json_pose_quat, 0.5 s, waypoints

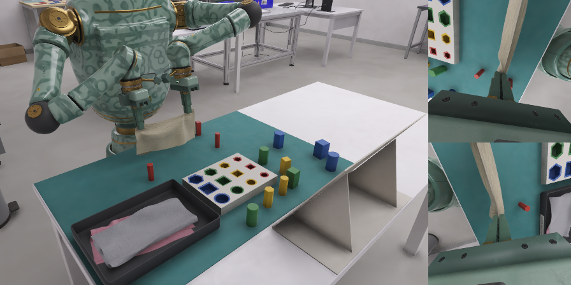R 345 -132 898, 17 0 -99, 99 0 17, 2. L 346 63 899, 17 0 -98, -98 0 -17, 2. Base. Camera 1207 -578 1367, -65 58 -49, 66 75 1
{"right": {"position": [0.345, -0.132, 0.898], "rotation": [0.058, 0.705, 0.704, 0.059], "gripper": 0.002}, "left": {"position": [0.346, 0.063, 0.899], "rotation": [0.063, -0.705, 0.703, -0.061], "gripper": 0.002}, "base": [0.000, 0.000, 0.000]}

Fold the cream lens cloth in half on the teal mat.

{"right": {"rotation": [0.059, 0.705, 0.704, 0.060], "gripper": 0.000}, "left": {"rotation": [0.063, -0.705, 0.704, -0.061], "gripper": 0.004}}
